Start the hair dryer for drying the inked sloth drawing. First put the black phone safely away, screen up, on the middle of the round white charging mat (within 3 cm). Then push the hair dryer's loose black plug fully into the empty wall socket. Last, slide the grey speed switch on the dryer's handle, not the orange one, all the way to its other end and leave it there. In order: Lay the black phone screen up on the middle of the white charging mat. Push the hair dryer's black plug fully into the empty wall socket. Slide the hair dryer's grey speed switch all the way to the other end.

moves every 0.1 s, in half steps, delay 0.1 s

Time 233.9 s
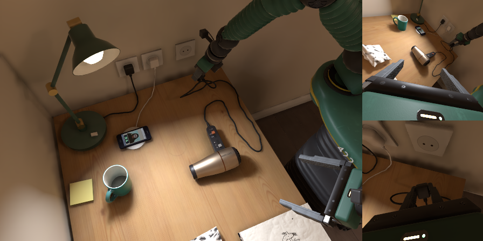C559 R512708426470592524565502576035e569582378 L563660301445568549550480584110e653559288

hold
hold
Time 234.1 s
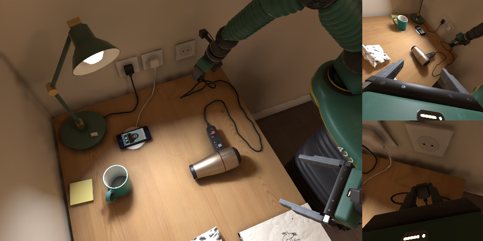C559 R512708426470592524565502576035e569582378 L563660301445568549550480584110e653559288

R502494498505504505500
R500490500511506508500
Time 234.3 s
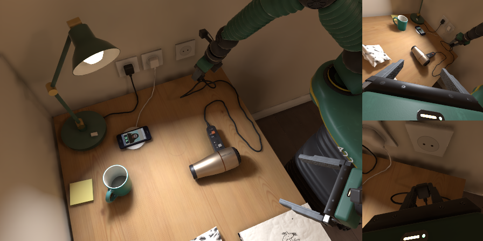C559 R512708426469592525566502575035e569582378 L563660301445568549550480584110e653559288

R500488502518508513500
R500486502524512516500e509490518
